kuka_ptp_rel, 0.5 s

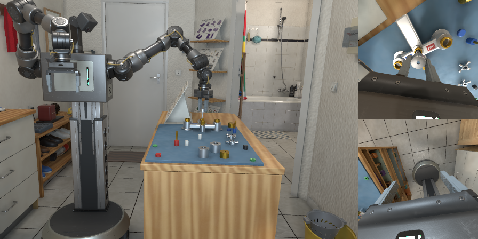R joints 141 -12 -121 91 -44 48 -161, 453 61 1144, 0 0 -100, 0 -100 0, 110. L joints 33 134 -86 103 -40 26 29, 44 731 995, 0 0 -100, 69 72 0, 34. Torso joints 734. Base. Camera 1725 524 1292, -98 4 -21, 3 100 3

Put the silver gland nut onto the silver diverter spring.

R: PTP_REL {A1 -0.01, A2 -0.03, A3 -0.01, A4 -0.05, A5 0.00, A6 0.02, A7 -0.01}
L: PTP_REL {A1 0.82, A2 -1.31, A3 -1.39, A4 -0.22, A5 0.66, A6 -1.32, A7 0.09}
L: GRIP(0.1)
